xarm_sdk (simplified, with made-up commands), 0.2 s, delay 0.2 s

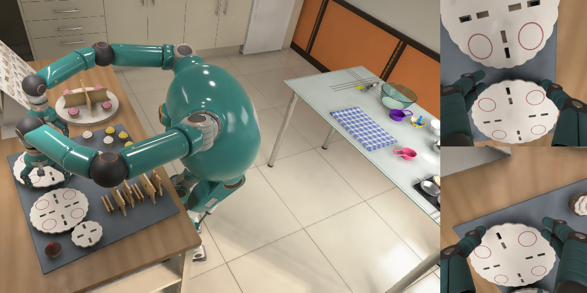R 601 16 65, 1 0 -100, -99 -11 -1, 94, tips 0 -56 145, 12 55 146, -12 55 147. L 568 234 64, 0 2 -100, 98 18 0, 95, tips 0 57 146, 12 -55 147, -12 -55 147. Base. Camera 244 1020 981, -22 -69 -69, -97 18 13
right.set_servo_cartesian([600.5, 16.3, 65.2, -179.5, 0.2, -83.5])
right.set_gripper_position(636)
right.move_thumb(0.0, -56.4, 145.4)
right.move_index(11.5, 55.1, 146.4)
right.move_middle(-11.5, 55.0, 146.6)
left.set_servo_cartesian([568.0, 233.6, 63.6, 179.9, -1.0, 100.2])
left.set_gripper_position(640)
left.move_thumb(0.0, 56.7, 145.8)
left.move_index(11.5, -55.3, 146.8)
left.move_middle(-11.5, -55.3, 146.8)
base.move(0.0, 0.0, 0.0)

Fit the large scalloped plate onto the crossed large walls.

right.set_servo_cartesian([599.3, 16.6, 48.9, -179.9, 0.0, -83.4])
right.set_gripper_position(640)
right.move_thumb(0.0, -56.7, 145.3)
right.move_index(11.5, 55.5, 146.3)
right.move_middle(-11.5, 54.6, 146.4)
left.set_servo_cartesian([567.6, 228.1, 48.2, 179.7, -0.5, 100.2])
left.move_thumb(0.0, 56.9, 145.8)
left.move_index(11.5, -56.1, 146.5)
left.move_middle(-11.5, -56.1, 146.5)
